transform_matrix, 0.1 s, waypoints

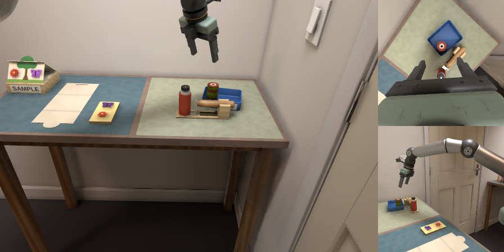R 571 -556 198, 26 -25 -94, -69 -72 0, 80. Base. Camera -255 -507 466, 84 -1 -55, 1 -100 4
matrix: 0.672 -0.695 0.256 0.571 -0.650 -0.719 -0.246 -0.556 0.355 -0.001 -0.935 0.198; gripper: 0.080
base: 0.000 0.000 0.000

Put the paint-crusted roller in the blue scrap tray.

matrix: 0.665 -0.713 0.222 0.558 -0.676 -0.701 -0.227 -0.541 0.318 0.001 -0.948 0.199
